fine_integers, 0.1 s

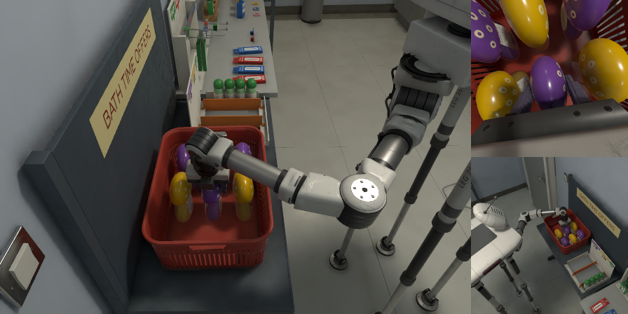R 774 -98 108, -10 -24 -97, -92 38 0, 60. Base. Camera 908 552 839, -22 -70 -68, -95 33 -2
77435,-9758,10836,16171,-24262,2174,5988,0,0,0

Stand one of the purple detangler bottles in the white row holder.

77434,-9757,13435,16165,-24266,2182,5389,5,3,0
